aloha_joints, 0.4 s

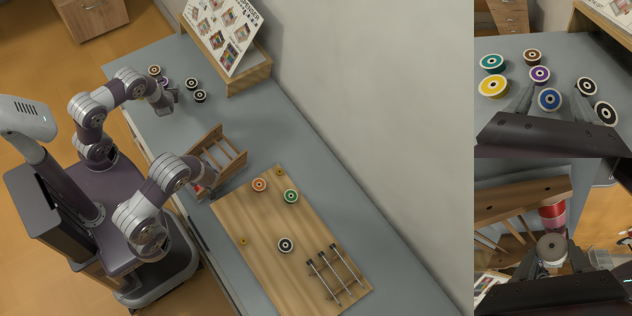R joints -12 -1 48 113 -106 -35 25, 323 -7 135, 2 57 -82, -99 -12 -10, 55. L joints 13 14 70 82 -124 46 -15, 445 412 73, 41 70 -58, 86 -51 -1, 69. Torso joints 645. Base. Camera 86 -603 1548, 26 35 -90, 83 -55 2
[0.222, 0.240, 1.214, 1.440, -2.159, 0.800, -0.258, 0.73, -0.209, -0.013, 0.830, 1.970, -1.849, -0.613, 0.440, 0.58, 0.645, 0.000, 0.000, 0.000]

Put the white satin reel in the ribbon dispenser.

[0.229, 0.328, 1.241, 1.362, -2.194, 0.820, -0.216, 0.73, -0.223, -0.004, 0.850, 1.959, -1.811, -0.614, 0.431, 0.49, 0.645, 0.000, 0.000, 0.000]
